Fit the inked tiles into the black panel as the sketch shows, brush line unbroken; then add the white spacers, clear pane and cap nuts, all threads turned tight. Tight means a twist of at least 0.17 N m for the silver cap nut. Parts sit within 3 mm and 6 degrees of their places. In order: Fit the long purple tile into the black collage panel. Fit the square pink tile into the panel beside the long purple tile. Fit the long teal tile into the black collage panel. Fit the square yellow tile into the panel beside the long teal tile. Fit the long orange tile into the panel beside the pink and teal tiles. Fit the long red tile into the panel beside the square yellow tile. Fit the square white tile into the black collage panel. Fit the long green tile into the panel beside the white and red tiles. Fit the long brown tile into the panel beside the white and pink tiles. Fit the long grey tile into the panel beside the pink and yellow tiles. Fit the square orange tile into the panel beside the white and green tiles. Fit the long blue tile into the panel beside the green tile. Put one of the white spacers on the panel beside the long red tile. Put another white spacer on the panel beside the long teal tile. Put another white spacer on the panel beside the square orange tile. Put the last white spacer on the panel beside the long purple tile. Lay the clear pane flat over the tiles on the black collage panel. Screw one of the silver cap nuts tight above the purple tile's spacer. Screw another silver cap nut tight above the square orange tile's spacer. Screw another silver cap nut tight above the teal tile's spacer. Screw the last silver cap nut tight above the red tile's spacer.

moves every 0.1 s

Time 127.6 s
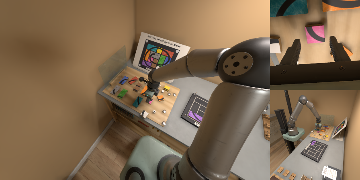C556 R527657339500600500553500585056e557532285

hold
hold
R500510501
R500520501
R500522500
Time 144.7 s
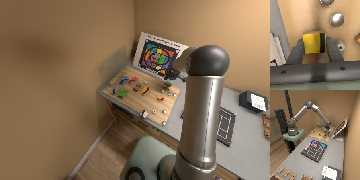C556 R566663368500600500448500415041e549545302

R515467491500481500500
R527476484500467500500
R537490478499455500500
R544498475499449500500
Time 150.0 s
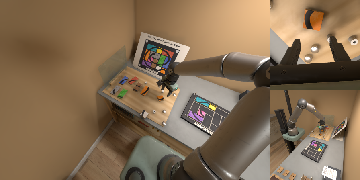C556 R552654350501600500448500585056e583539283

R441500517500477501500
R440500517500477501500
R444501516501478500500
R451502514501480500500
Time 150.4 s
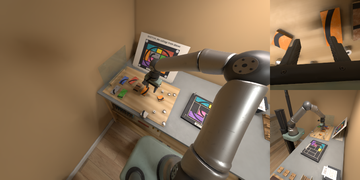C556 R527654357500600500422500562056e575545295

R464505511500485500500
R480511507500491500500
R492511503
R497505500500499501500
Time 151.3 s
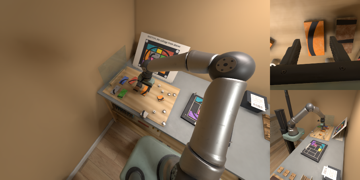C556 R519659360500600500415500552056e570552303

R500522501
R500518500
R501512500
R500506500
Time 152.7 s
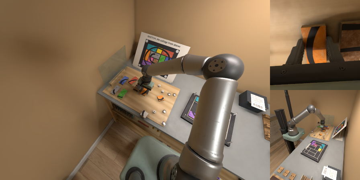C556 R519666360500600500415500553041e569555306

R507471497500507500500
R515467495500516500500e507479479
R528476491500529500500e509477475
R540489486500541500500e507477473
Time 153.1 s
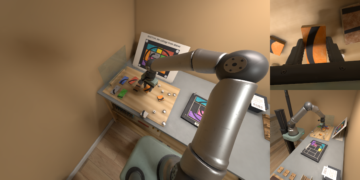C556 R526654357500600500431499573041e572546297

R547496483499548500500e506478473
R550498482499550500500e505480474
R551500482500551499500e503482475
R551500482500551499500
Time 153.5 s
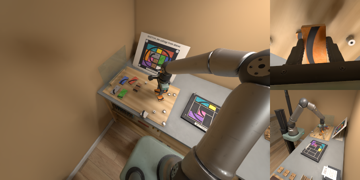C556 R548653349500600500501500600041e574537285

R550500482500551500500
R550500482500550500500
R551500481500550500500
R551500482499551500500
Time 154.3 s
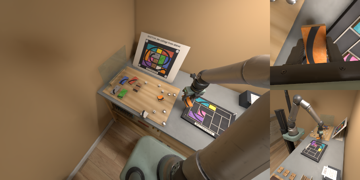C556 R593653333500600500600500499041e577530272

R544502485500546500500
R538505487500540500500
R525510491500527499500
R512514495500513499500
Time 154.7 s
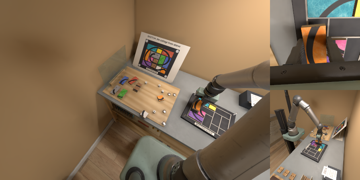C556 R609656327500600500582500443041e580531272

R504510498500505500500
hold
hold
R500500500
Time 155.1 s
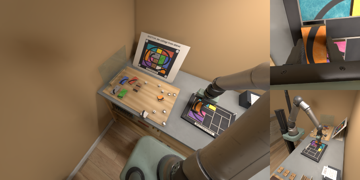C556 R610658327500600500579500439041e581532274

R500501500
R500507500
R499514500
R499514500
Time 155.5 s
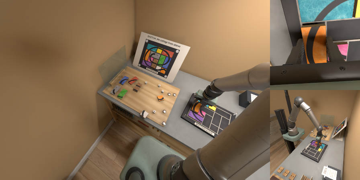C556 R610662327500600500580500439041e582534275

R500510500
R500507500
R500505500
R500502500
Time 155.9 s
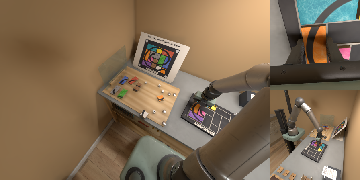C556 R610665327500600500580500439041e583536277

hold
hold
R500501500500500500510
hold
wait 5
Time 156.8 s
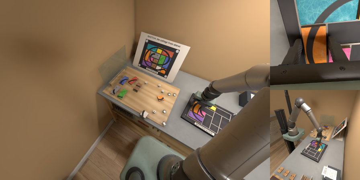C556 R610665327500600500580500439051e583536277

hold
R500495500
R500487500
R496478502
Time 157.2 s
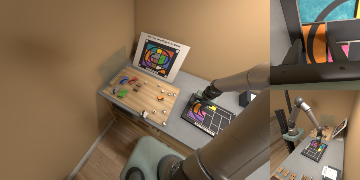C556 R610661327500600500580500439051e582534276

R489473506500501500500
R476477513500502500505
R461488522
R450496528499502500500
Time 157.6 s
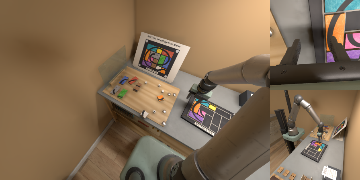C556 R597653334500600500578500438056e574530274

R445499530
R444500530500502500500
R444500531
R444501531500502501500
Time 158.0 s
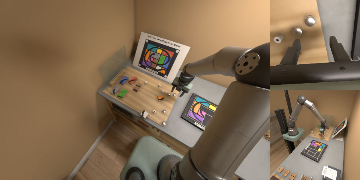C556 R572653348501600499576499435056e564532282

R444501531500503501500e482509519
R444500531
R444500531501502500500
R444500530501502500500
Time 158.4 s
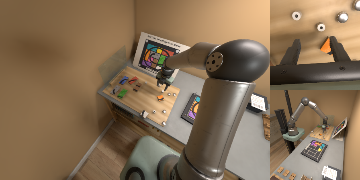C556 R547653362500600500574500432056e555536291

R444500530500502500500
R444500531500502500500
R444500531501502500500
R444500531501502500500
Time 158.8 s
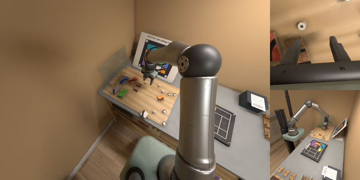C556 R522653375501600500572499430056e542544301

R444500531500502501500
R447501529500502501500
R453502525501502500500
R464506519
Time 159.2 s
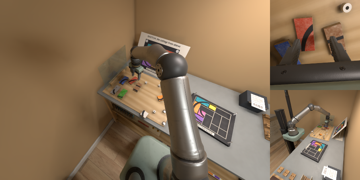C556 R500654387500600500569499428056e530557309

R480511511500501500500
R492511505
hold
R499501501
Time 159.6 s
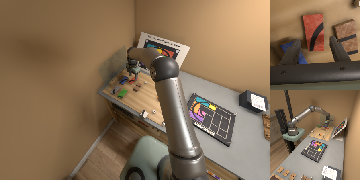C556 R496657389500600499569499427056e526563312

hold
hold
R501509500
R501519500501501501500
R500522500
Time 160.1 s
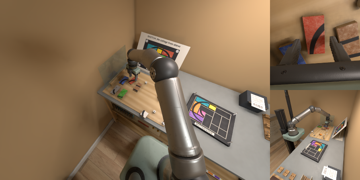C556 R496662390500600500568500427056e526564313

R500518499500500500500
R500513500
R500507500
R500503500
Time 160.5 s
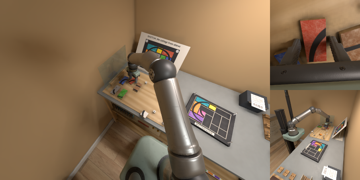C556 R496667389500600500568500427056e525567315

hold
hold
R500499500500500500473
hold
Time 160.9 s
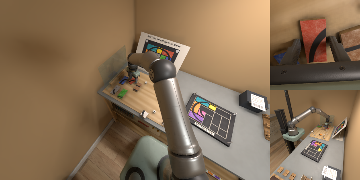C556 R496668389500600500568500427054e525567315

R500500500
hold
hold
hold
R500491500
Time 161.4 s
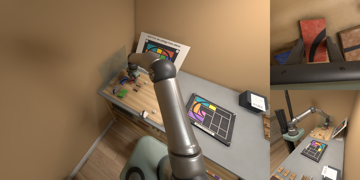C556 R496667389500600500568500427041e525567315

R501481499
R508471496500502500500
R518467492500505500500
R534476484500509500500e521469484
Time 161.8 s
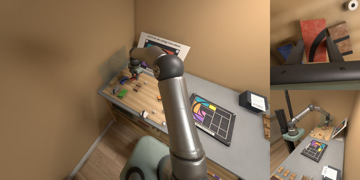C556 R502655387500600501564501424041e528559310

R547489477499513500500
R554496474499514500500
R556499473500514500500
R558500472500515500500
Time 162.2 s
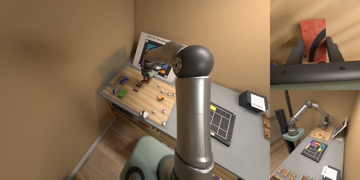C556 R526654375500600501546501411041e539546302

R559500472499515500500
R558499472499515500500
R558500472500515500500
R558500472500514499500
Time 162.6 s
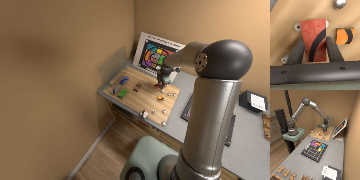C556 R552654362499600501525501403041e549538293

R558500472499514499500
R557500472499515500500
R558500472500515500500
R558500472500515500500
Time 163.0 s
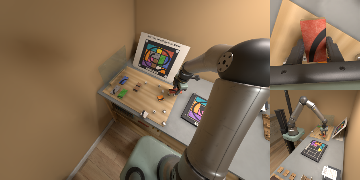C556 R578654350500600500502500400041e558534287

R558499472500514500500
R558500472500514500500
R557500472500515500500
R558500472500515499500e524501490
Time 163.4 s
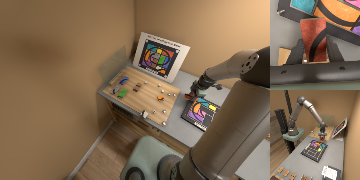C556 R603653337499600501479500402041e568532282

R558500472500514499500
R559500472500515500500
R558500472500515500500
R557500472500515500500
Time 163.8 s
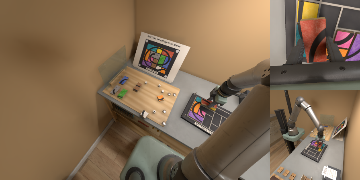C556 R629653324500600501458500409041e579534278

R557500473500514500500
R552502475499513500500
R544505479500512499500
R529510486500508499500
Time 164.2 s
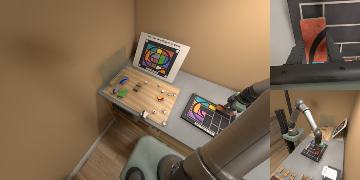C556 R651655314500600500441500419041e589539277

R515514493500504500500
R505510498
hold
hold
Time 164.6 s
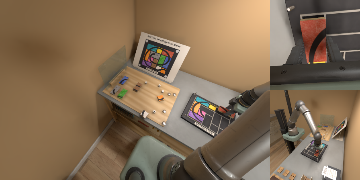C556 R653658313500600500440500420041e593542278

hold
R500507500
R500514500
R500515501
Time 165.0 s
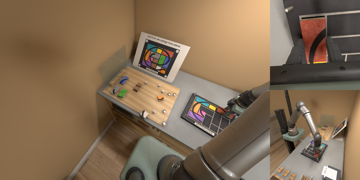C556 R653662313499600500440500420041e594543279

R499511500
R500507500
R500504500
R500502500
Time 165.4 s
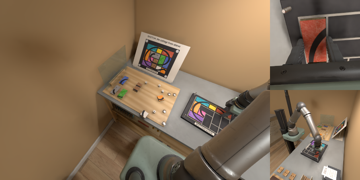C556 R653665313500600500440500420041e595545280

hold
hold
R500500500500500500510
hold
hold
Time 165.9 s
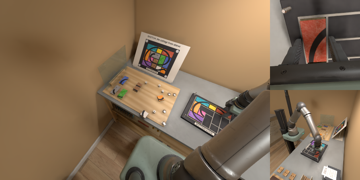C556 R653665313500600500440500420051e595545280

hold
R500496500
R500488500
R496480500
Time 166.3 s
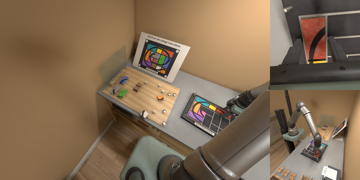C556 R653662313500600500440500420051e594544279

R489473500500501500500
R476476500
R460486500
R448496499500501500505
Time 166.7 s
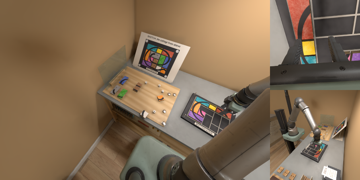C556 R639653313500600501439501421054e585535276

R442499499
R440500499
R439500500
R438500500499501500500
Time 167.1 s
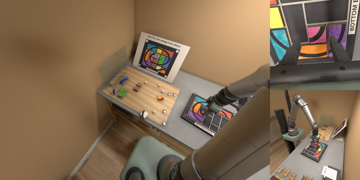C556 R612653313500600501438501422056e570528272

R438500499
R439500499500501501500
R439500499
R439500500
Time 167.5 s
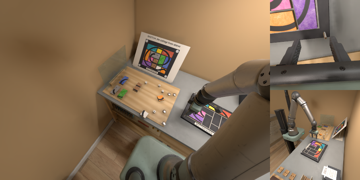C556 R585653313500600500437500422056e558523267

R438500500500501500500
R439500499
R439500499
R439500500
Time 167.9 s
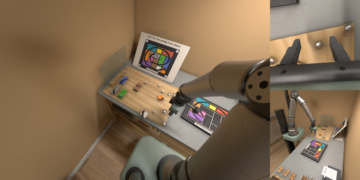C556 R557653313501600501436501423056e547520262

R439500500500501501500
R438500499
R438500499
R443500500499501500500
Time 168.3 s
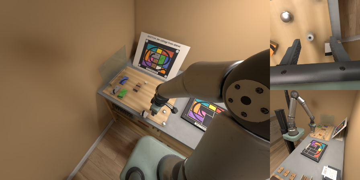C556 R530653312501600500435501424056e539520261

R450502500
R463506500500501501500
R479511500
R491510500
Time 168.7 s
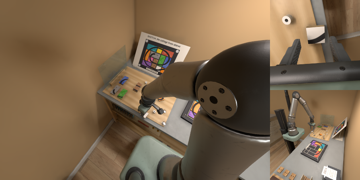C556 R517656312500600500434500425056e532522264

R497505500
hold
hold
hold
R500510500
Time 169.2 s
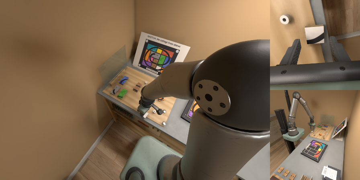C556 R516657312500600500434500425056e531523266

R500520501
R499522501e496510521
R500518500
R501512500
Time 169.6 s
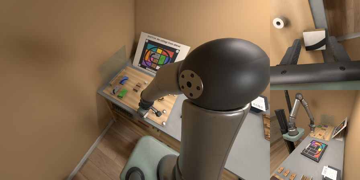C556 R516666313500600500434500424056e529526274

R500506500
R500503500
R500501500
hold
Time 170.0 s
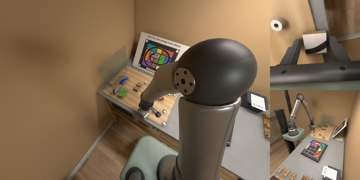C556 R516668313500600500434500424056e529527275

R500499500500500500473
hold
hold
hold
hold
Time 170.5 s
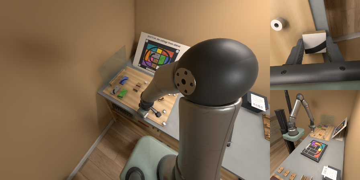C556 R516667313500600500434500424042e529527275

hold
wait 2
R500492500
R501482500
R508472498500497500500
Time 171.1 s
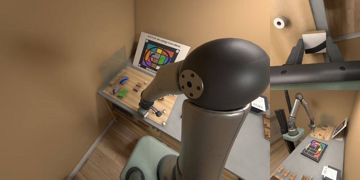C556 R516664313500600500434500424042e530525272

R517468496500492500500
R534476492500485500500
R548488490500479500500
R557497488500476500500
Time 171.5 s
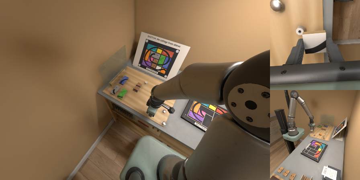C556 R530653310499600500452500412042e540520260

R560500487500475499500
R561500487500474499500
R562500487499474499500
R562500486499474499500
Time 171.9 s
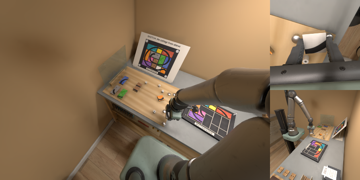C556 R557653304499600500489500401042e549518256

R562500486500474499500
R562500487500474500500
R562500487500474500500
R562501487500474499500
